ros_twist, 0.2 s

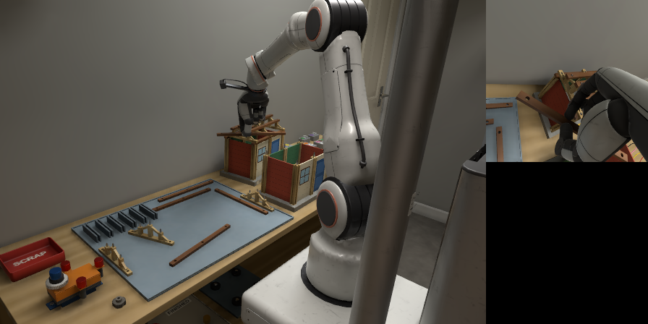R 643 -322 223, -1 1 -100, 76 -64 -1, 0, tips 25 52 154, 27 82 156, 9 64 89, -15 61 79, -31 59 72. Base. Camera -208 623 616, 63 -69 -36, -73 -68 4

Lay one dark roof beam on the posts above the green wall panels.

twist: {linear: {x: -0.028, y: -0.059, z: 0.025}, angular: {x: -0.02, y: -0.01, z: 0.53}}
gripper: {position: 0.000}
thumb: {thumb_x: 0.000, thumb_y: 0.000, thumb_z: 0.000}
index: {index_x: 0.000, index_y: 0.000, index_z: 0.000}
middle: {middle_x: 0.000, middle_y: 0.000, middle_z: 0.000}
ring: {ring_x: 0.000, ring_y: 0.000, ring_z: 0.000}
little: {little_x: 0.000, little_y: 0.000, little_z: 0.000}
cmd_vel: {linear: {x: 0.000, y: 0.000}, angular: {z: 0.00}}
